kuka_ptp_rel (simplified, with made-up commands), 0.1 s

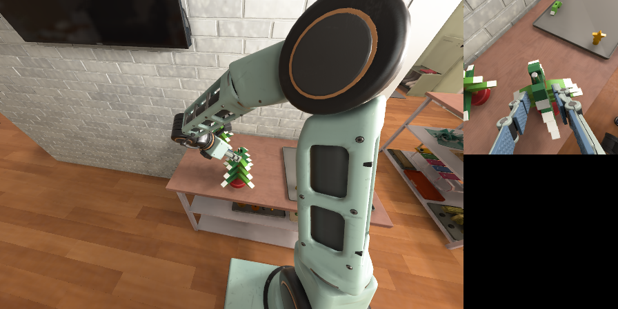R joints -16 24 38 113 119 -67 127, 456 212 222, 49 -39 -78, -63 -78 0, 42. Torso joints 309. Base. Camera 0 147 687, 70 11 -71, 15 -99 0

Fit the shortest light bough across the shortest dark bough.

PTP_REL {A1 -0.21, A2 -0.40, A3 0.28, A4 -0.10, A5 0.53, A6 -0.45, A7 -0.16}
